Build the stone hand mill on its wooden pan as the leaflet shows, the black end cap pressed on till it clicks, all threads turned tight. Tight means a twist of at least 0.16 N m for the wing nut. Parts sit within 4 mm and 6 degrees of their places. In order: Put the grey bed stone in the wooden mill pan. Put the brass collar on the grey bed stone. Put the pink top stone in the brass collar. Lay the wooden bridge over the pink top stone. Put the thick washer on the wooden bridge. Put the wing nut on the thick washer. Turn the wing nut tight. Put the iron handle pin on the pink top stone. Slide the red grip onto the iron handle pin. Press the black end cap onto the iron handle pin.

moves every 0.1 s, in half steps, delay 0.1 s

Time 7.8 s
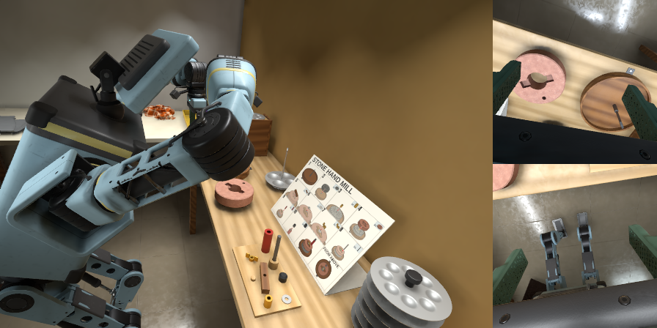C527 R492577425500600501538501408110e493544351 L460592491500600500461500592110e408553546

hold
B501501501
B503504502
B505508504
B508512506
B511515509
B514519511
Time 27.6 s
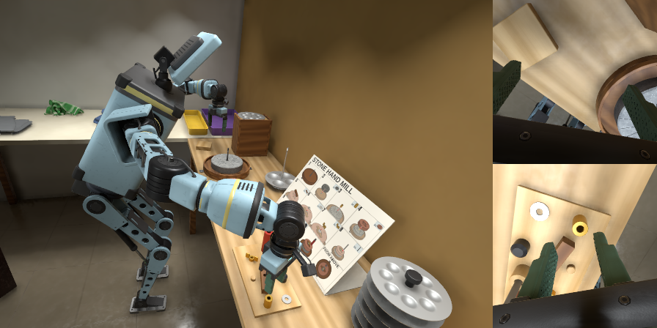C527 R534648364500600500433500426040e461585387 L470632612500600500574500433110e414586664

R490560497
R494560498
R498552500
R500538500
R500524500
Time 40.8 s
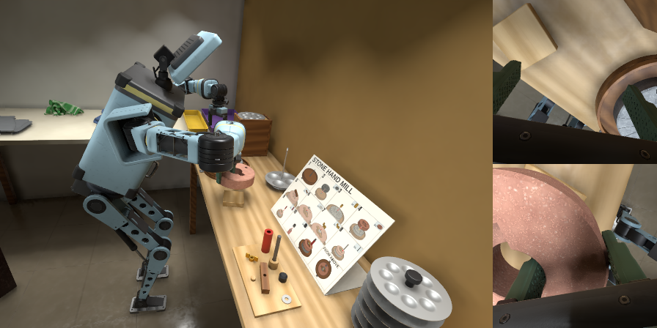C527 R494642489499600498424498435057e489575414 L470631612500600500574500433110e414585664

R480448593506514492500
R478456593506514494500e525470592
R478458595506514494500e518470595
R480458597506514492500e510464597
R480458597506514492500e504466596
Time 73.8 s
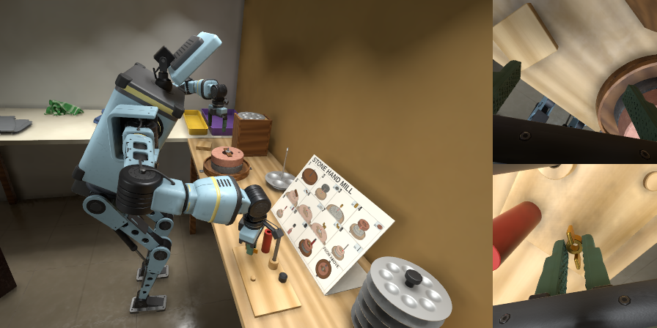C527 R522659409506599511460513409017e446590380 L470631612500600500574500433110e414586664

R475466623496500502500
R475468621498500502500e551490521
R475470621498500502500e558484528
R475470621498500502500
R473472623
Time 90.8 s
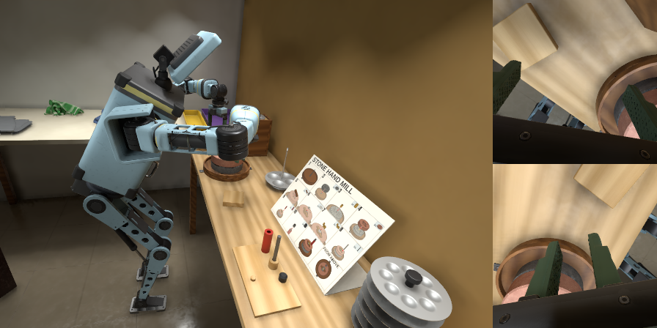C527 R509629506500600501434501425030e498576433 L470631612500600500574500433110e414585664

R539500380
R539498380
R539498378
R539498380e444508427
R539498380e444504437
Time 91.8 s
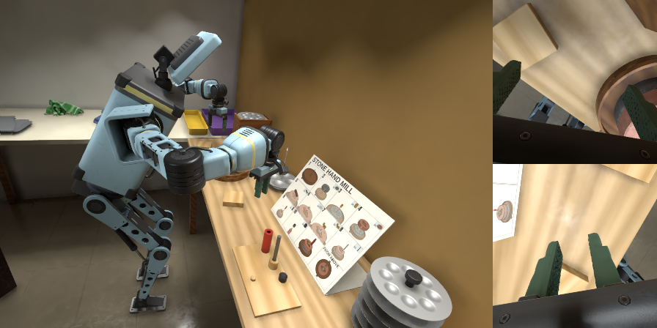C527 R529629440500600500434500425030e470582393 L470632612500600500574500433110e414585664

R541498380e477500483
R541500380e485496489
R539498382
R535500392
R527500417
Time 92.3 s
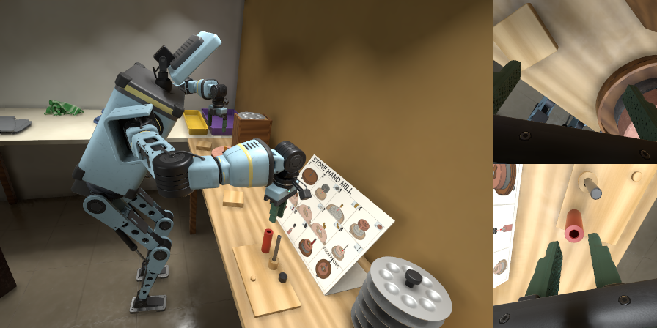C527 R539628408499600501434500425030e465583389 L470632612500600500574500433110e414586664

R519500447
R511500477
hold
hold
R500502502500502500500
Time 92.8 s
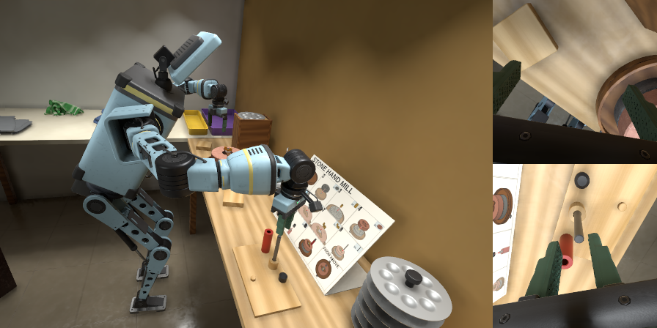C527 R542628398500600500434500425030e466583390 L470632612500600500574500433110e414586664

R496516502
R492532502500502498500
R492548502498502498500
R494558502
R496558500500502500500
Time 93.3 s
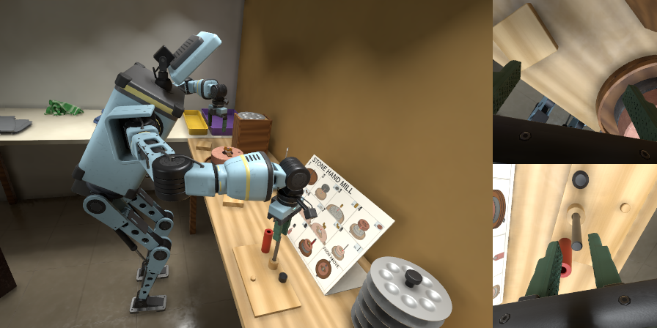C527 R541636398500600499433500426030e464585389 L470631612500600500574500433110e414586664

R498554500
R500540500
R500526500
hold
hold
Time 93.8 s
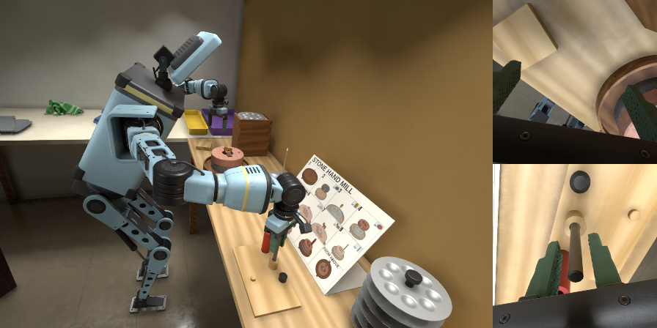C527 R540647398500600499432500427030e464588388 L470631612500600500574500433110e414586664

R500500500
R500500500500500500470
hold
hold
hold
hold
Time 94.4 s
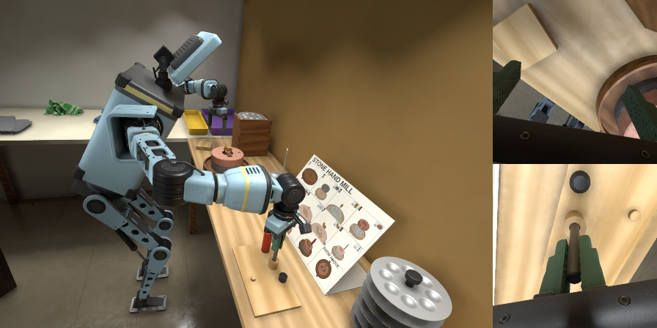C527 R540647398500600499432500427011e464588388 L470632612500600500574500433110e414586664

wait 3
R500478500
R500452500
R500426500e500476500
R500410504
R497404518
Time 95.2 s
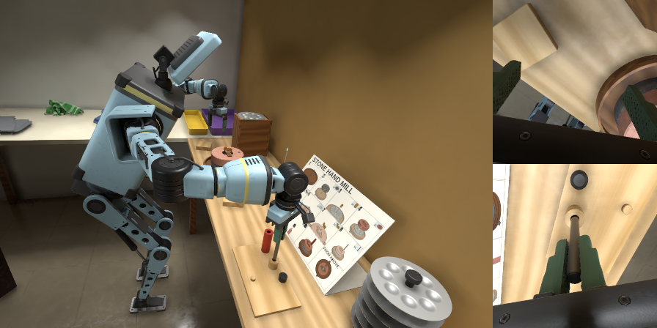C527 R540636398501600500432500427011e463586388 L470631612500600500574500433110e414585664

R492410538
R486430571
R480450601
R475468615e515482515
R475478619
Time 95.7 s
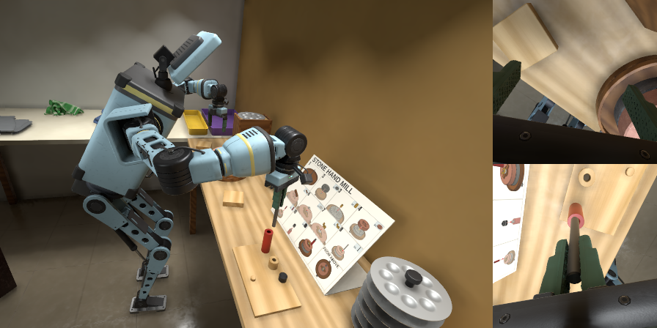C527 R537617416501600499432500427011e466581390 L470632612500600500574500433110e414585664

R475486619
R475490621
R475494619
R475496619e540486538
R475496619e543480547
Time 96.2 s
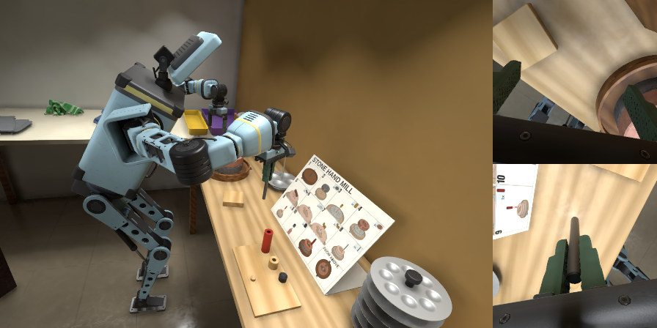C527 R531614448500600499432500427011e474577397 L470631612500600500574500433110e414586664

R475496619e547480555
R475500619e547484559
R475500619
R475502619
R475502619
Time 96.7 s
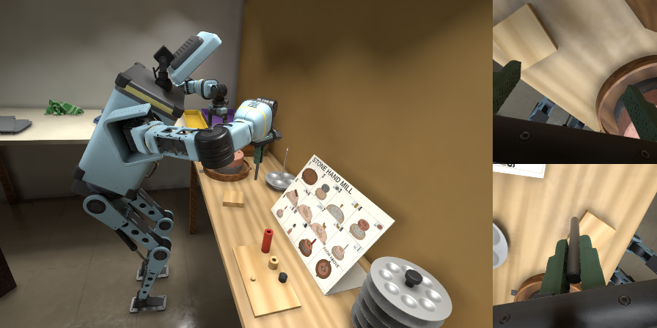C527 R524613480500600499432500427011e486573412 L470631612500600500574500433110e414586664

R475504621e541486587
R475504619e536484594
R475504619e530486596
R477506619e526492604
R477506619e520494607
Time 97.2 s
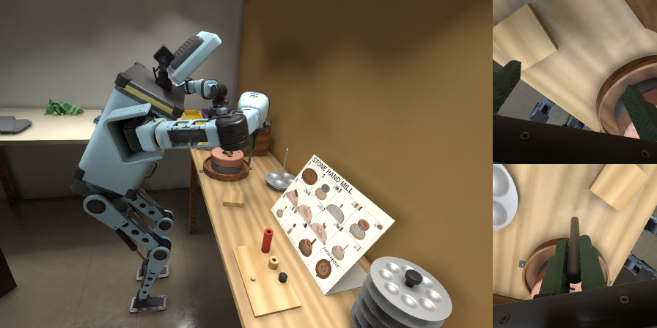C527 R518614512500600499432500427011e497569436 L470632612500600500574500433110e414585664

R475508619e512494609
R475506619
R475508619
R477506615
R478508607
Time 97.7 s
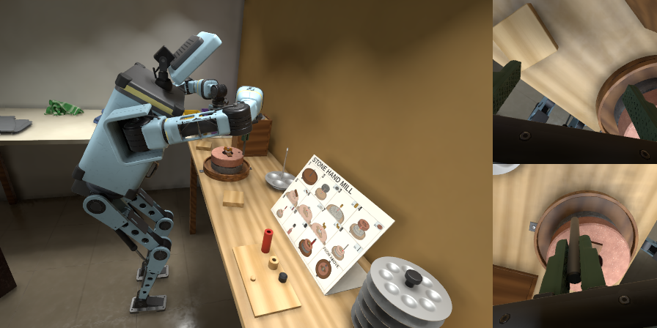C527 R512616545500600499432500427011e500568466 L470631612500600500574500433110e414586664

R483508583
R489506555
R496502526
hold
hold
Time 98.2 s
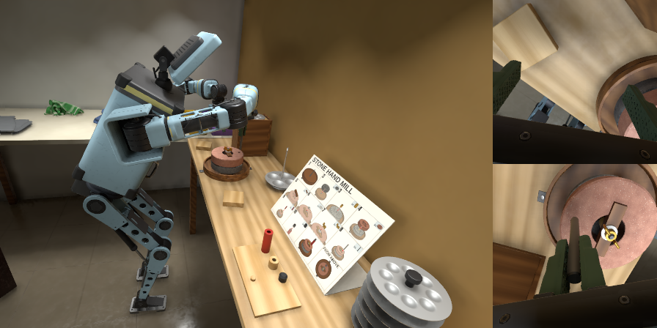C527 R508618561501600499432500427011e496570485 L470632612500600500574500433110e414586664

hold
R498506504
R496514508
R493518510
R495516510
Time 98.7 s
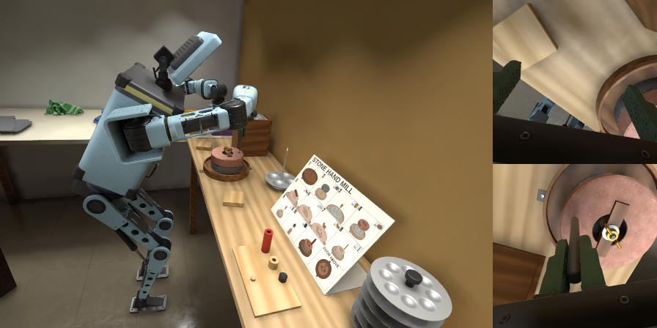C527 R508620562501600500432500427011e496570486 L470632612500600500574500433110e414586664

R496518506
R498522502
R500532500
R500538500
R500534500
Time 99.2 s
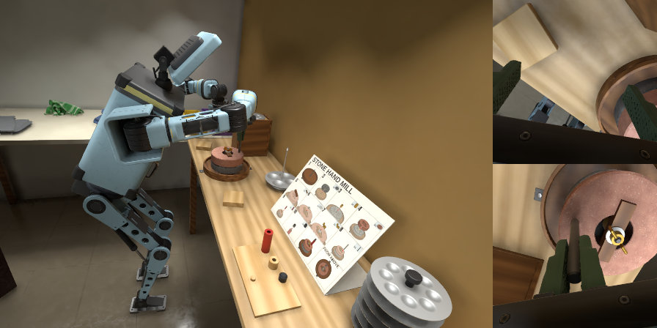C527 R507627563501600500432500427011e496574487 L470632612500600500574500433110e414586664

R500526500
R500512500
hold
hold
R500500500
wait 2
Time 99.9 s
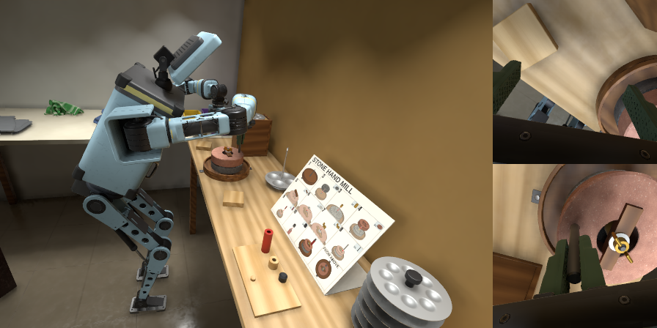C527 R507631563501600500432500427011e497576487 L470632612500600500574500433110e414586664

hold
R500500500500500500510
hold
hold
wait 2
R500484500
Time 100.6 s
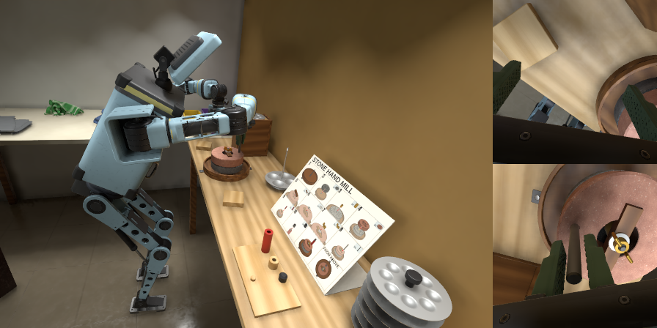C527 R507631563501600500432500427021e497576487 L470632612500600500574500433110e414586664

R500460500
R500430496
R503410488
R511424453
R519460409
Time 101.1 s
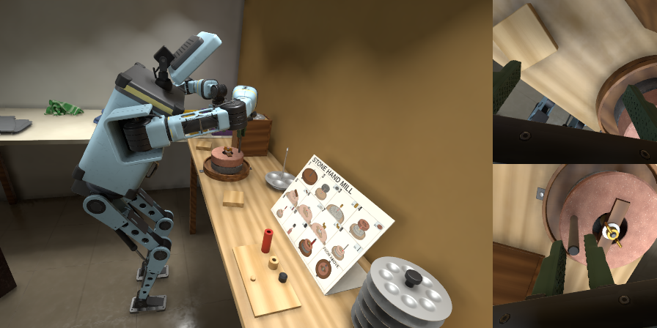C527 R507617562501600500432500427021e496570486 L470632612500600500574500433110e414586664

R525490381
R525502375500500500527
R523510377
R523514381e499506384
R523516379
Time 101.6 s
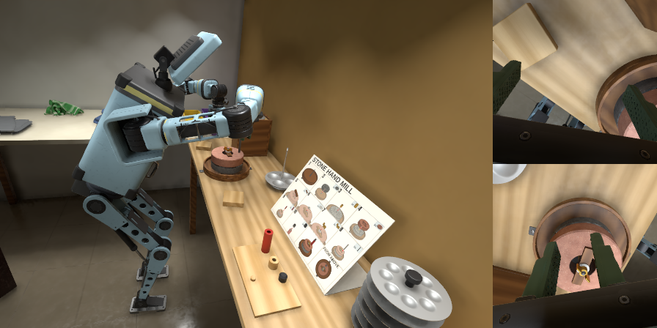C527 R513613533501600500432501427041e500569458 L470632612500600500574500433110e414586664

R525516379
R525518379
R525520379
R523520381
R523518381e457518407
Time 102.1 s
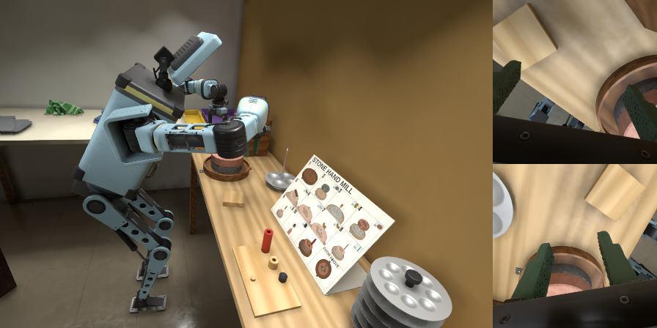C527 R519618500501600500432501427048e495573428 L470631612500600500574500433110e414586664

R525520381e453516413
R525522381500498500500e449516421
R525522381
R525522381
R525522379
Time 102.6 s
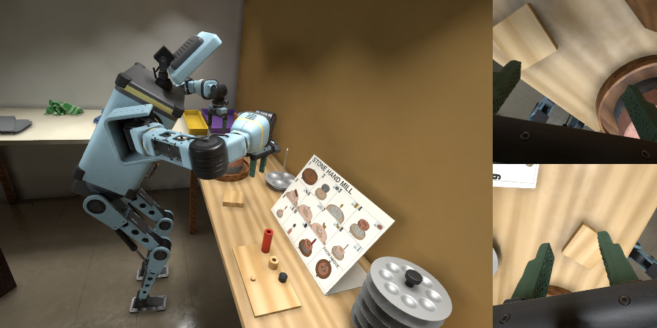C527 R525623468501600500433501426048e482579405 L470632612500600500574500433110e414586664

R525522379
R525522381
R525522383e458508465
R525524385
R523522391
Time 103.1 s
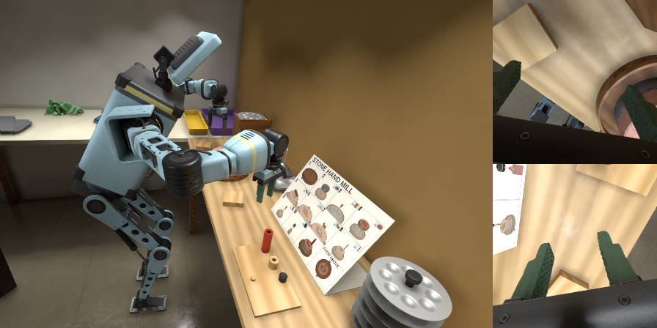C527 R532630435500600500433501426048e468584392 L470631612500600500574500433110e414586664

R517520411
R514512439
R508506468
hold
hold
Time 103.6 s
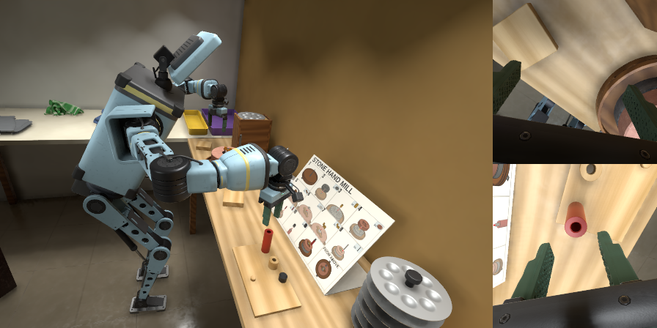C527 R535634415501600500433501426048e463585388 L470632612500600500574500433110e414585664

hold
hold
hold
R500498502
hold
hold
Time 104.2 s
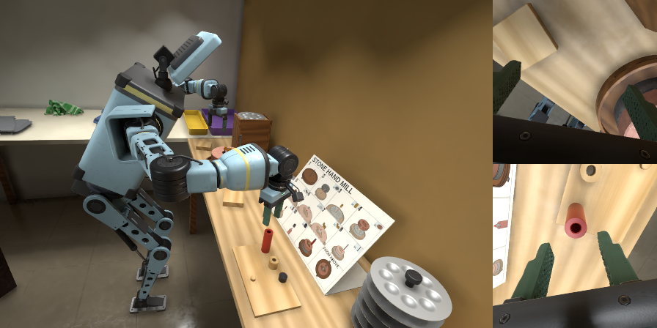C527 R535634415501600500433501426048e463585388 L470632612500600500574500433110e414585664

hold
R500518500
R500536500500500502500
R498552498
R500560498
R498560498
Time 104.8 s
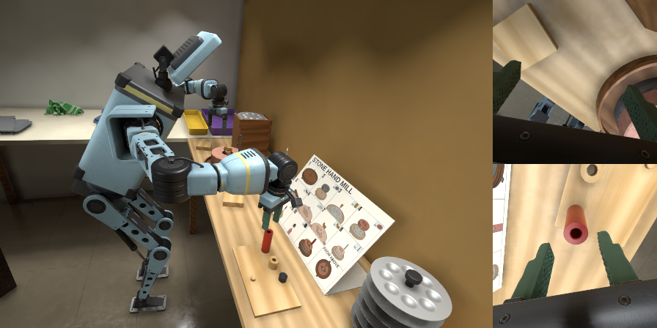C527 R536640415500600500433500426048e463587388 L470632612500600500574500433110e414585664

R498554500
R500540500
R500524500
R500510500
R500504500
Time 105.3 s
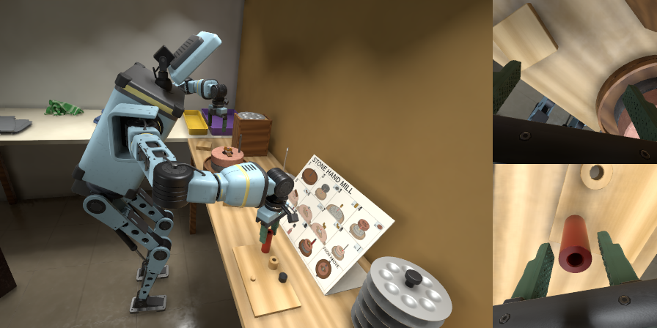C527 R535653415500600500433500426048e464590388 L470632612500600500574500433110e414585664

hold
R500500500500500500460
R500500500500500500460
R500500500500500500460
R500500500500500500469
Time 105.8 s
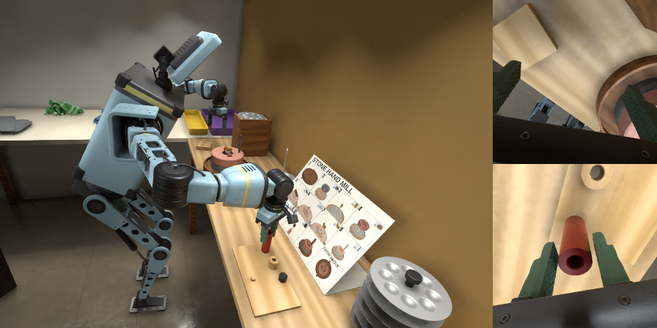C527 R535653415500600500433500426032e464590388 L470632612500600500574500433110e414585664

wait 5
R498500498
hold
R500500500
hold
R500496500
R500478500
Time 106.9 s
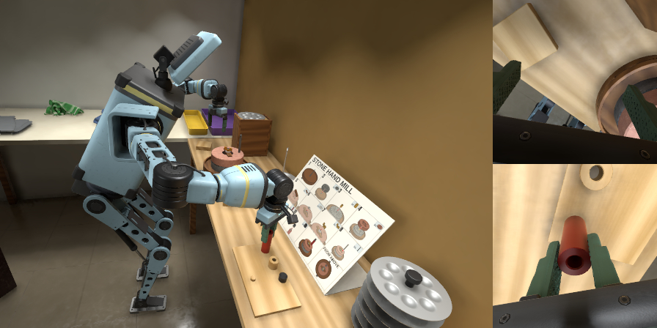C527 R535653414500600500433500426028e463590388 L470631612500600500574500433110e414585664

R500454500e498482498
R500428502
R499414510
R491428548
R483450589
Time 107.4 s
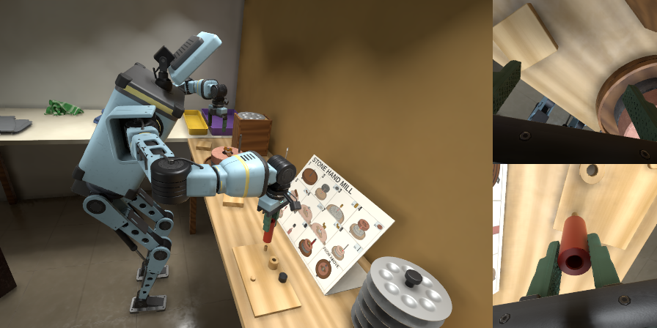C527 R535639415500600500433500426028e463586388 L470631612500600500574500433110e414586664

R479464613
R477468617e538482528
R477468619e542478535
R477470617e548478541
R477470617
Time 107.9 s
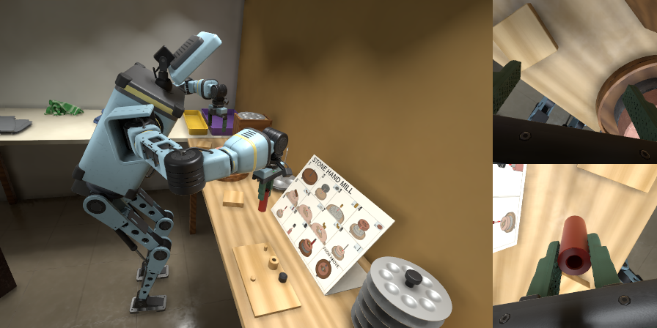C527 R530628443500600500433500426028e472582394 L470631612500600500574500433110e414585664

R477470617
R477468617
R477472619
R477472619e551472581
R479470617e545468583
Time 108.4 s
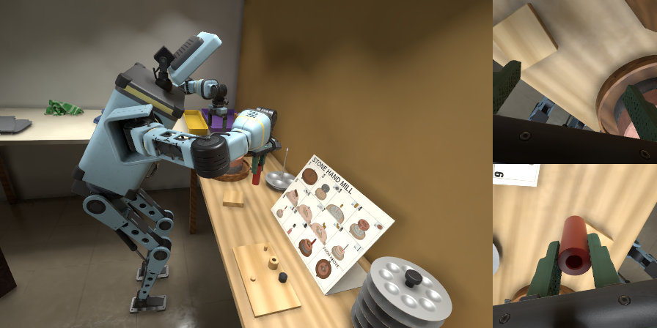C527 R524620476500600500433500426028e486577410 L470631612500600500574500433110e414586664

R479470617
R479470617
R477472617
R477472619
R479470619e516470609
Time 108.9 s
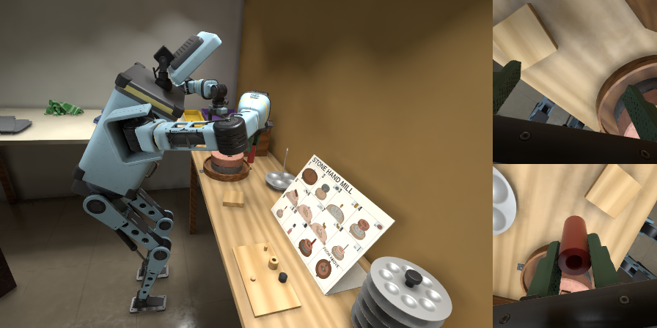C527 R519612507500600500433500426028e497570435 L470632612500600500574500433110e414586664

R479470619e507470613
R479470617e499474612
R477472617
R479472613
R480476607
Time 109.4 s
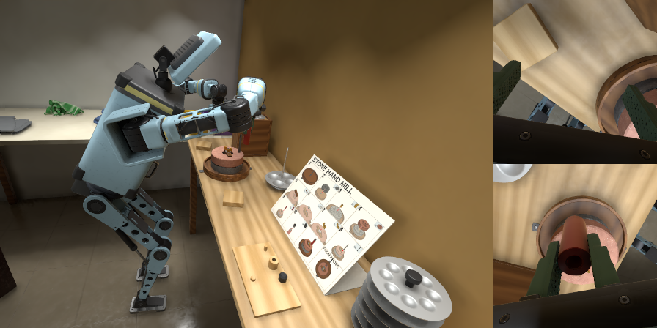C527 R513604539500600500433500426028e499563465 L470631612500600500574500433110e414585664

R485480583
R491486556
R496494526
hold
R500500500500500500500
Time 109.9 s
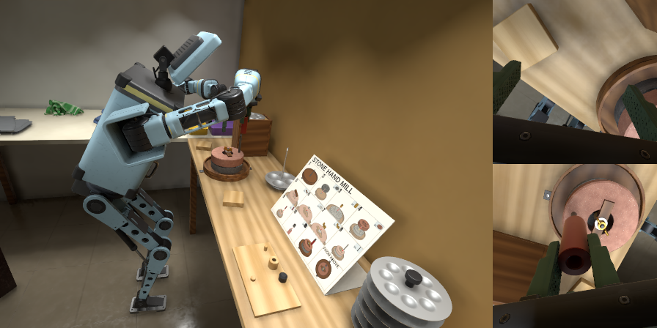C527 R510599559500600500433500426028e494561485 L470632612500600500574500433110e414586664

hold
hold
R496506508
R491512515
R489514519
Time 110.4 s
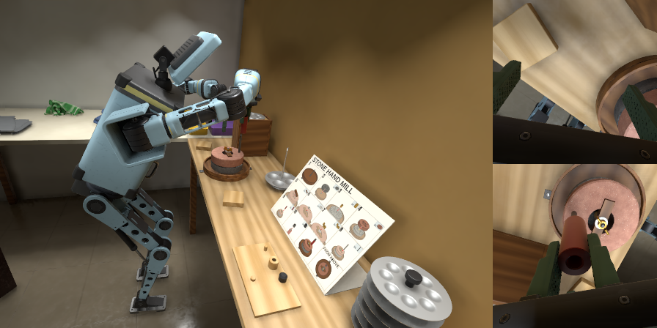C527 R509600559500600500433500426028e493561486 L470631612500600500574500433110e414586664

R489514517
R491516510
R496522504
R500536500
R500552500
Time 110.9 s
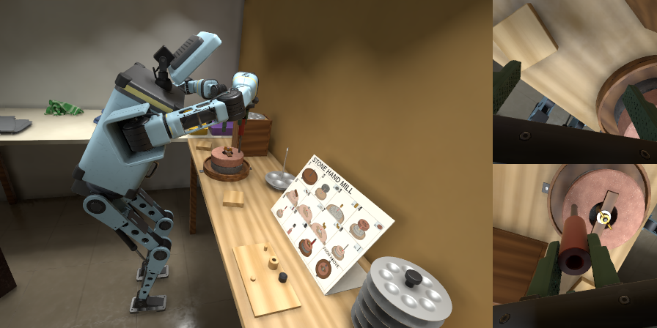C527 R507604563500600500433500426028e493563488 L470631612500600500574500433110e414586664

R500566500
R500572500
R500574498
R500570500
R500552500
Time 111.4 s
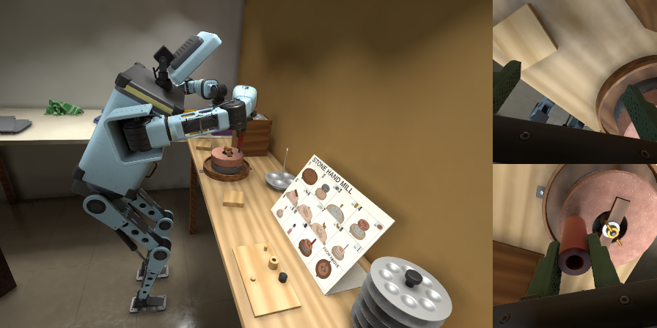C527 R507622563500600500433500426028e496572487 L470632612500600500574500433110e414586664

R498530500
R500512500
R500504500
hold
hold
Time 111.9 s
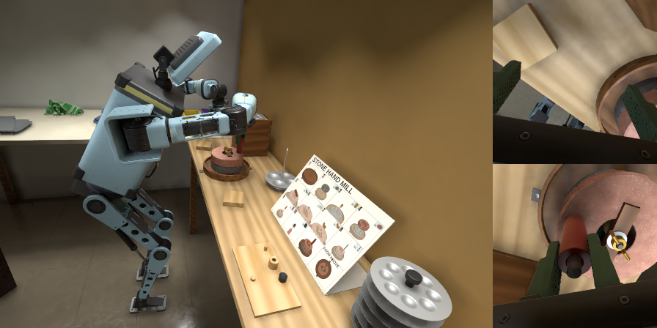C527 R507629563500600500433500426028e497576487 L470631612500600500574500433110e414586664

R500500500
hold
hold
hold
R500500500500500500511
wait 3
R500492500
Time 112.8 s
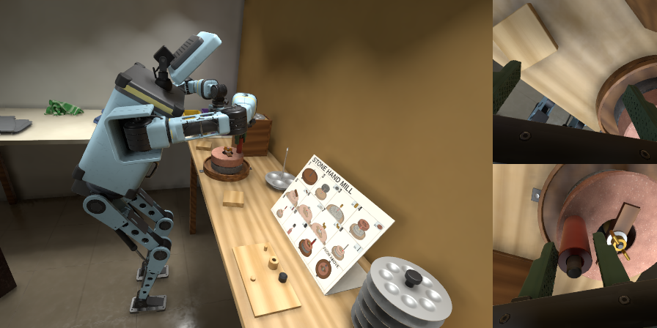C527 R507629563500600500433500426039e497576487 L470632612500600500574500433110e414586664

R500472500
R502446496
R505422484
R510422459
R519456419
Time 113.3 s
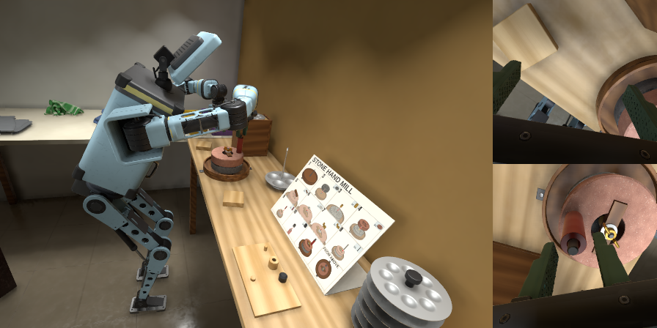C527 R508616561500600500433500426039e496571486 L470632612500600500574500433110e414586664

R527490387
R529510376
R529516378
R529518378e501510382
R527520379498500500505
